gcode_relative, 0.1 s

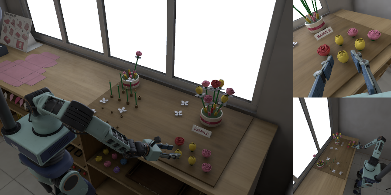R 353 -505 81, 75 -39 -53, -46 -89 0, 55. Base. Camera -507 -971 1152, 65 47 -60, 56 -83 -3

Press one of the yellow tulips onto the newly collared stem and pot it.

G91 G1 X5.1 Y-2.4 Z-7.4
